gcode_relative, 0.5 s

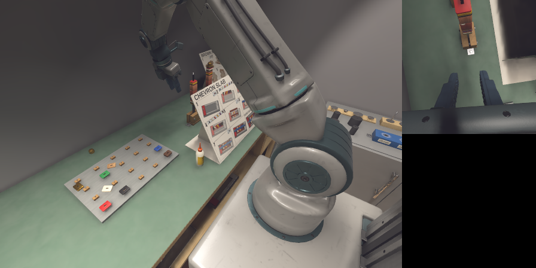R 607 -223 231, -3 -36 -93, -100 9 -1, 31. Base. Camera 82 300 562, 46 -63 -62, -80 -60 1

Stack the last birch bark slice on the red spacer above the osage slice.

G91 G1 X13.8 Y112.7 Z-48.7 A6.9 B-0.9 C-9.3 S31.4
